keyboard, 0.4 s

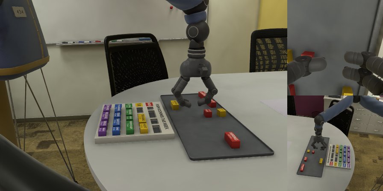R 176 299 835, -2 100 0, -99 -2 -10, 27, tips 0 -25 159, 15 24 160, -15 24 160. Base. Camera 359, -1 29 96, 100 3 0

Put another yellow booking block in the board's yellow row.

> d83 f2 w21 q1
